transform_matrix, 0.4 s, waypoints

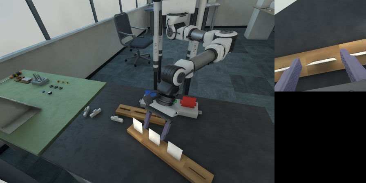R 921 -36 98, 45 -22 -86, -44 -90 0, 70. Base. Camera 1205 16 523, -74 -27 -62, -27 96 -9
matrix: 0.774 -0.444 0.450 0.921 -0.385 -0.896 -0.222 -0.036 0.502 -0.002 -0.865 0.098; gripper: 0.070
base: 0.000 0.000 0.000

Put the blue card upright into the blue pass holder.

matrix: 0.775 -0.444 0.450 0.921 -0.385 -0.896 -0.222 -0.036 0.502 -0.002 -0.865 0.098; gripper: 0.053
